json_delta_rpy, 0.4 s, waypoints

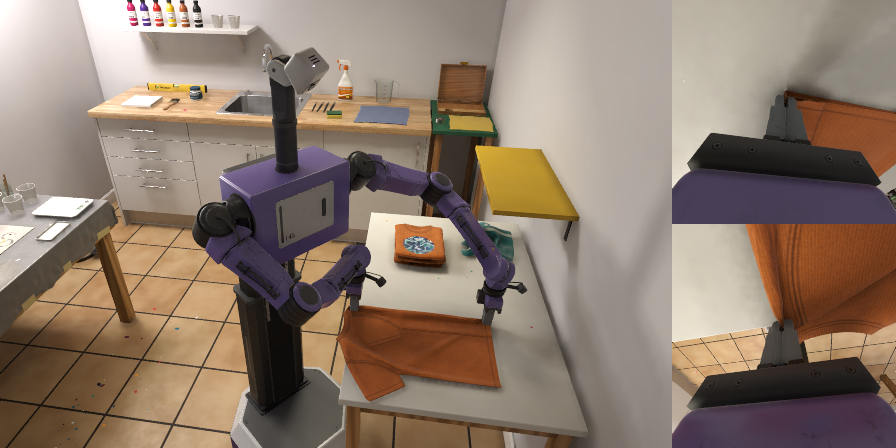R 163 164 28, -1 1 -100, 64 -77 -2, 4. L 496 447 27, -1 1 -100, 65 -76 -2, 4. Base. Camera 1011 -661 1094, -64 56 -53, 66 75 0

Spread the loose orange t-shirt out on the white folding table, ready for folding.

{"right": {"position": {"x": -0.9, "y": 1.9, "z": -3.1}, "rotation": {"roll": 0.1, "pitch": 0.1, "yaw": 0.0}, "grip": 0.01}, "left": {"position": {"x": -1.8, "y": 1.4, "z": -3.2}, "rotation": {"roll": 0.1, "pitch": 0.1, "yaw": 0.0}, "grip": 0.00}, "base": {"forward": -0.5, "left": 0.0, "turn_left": 0.0}}
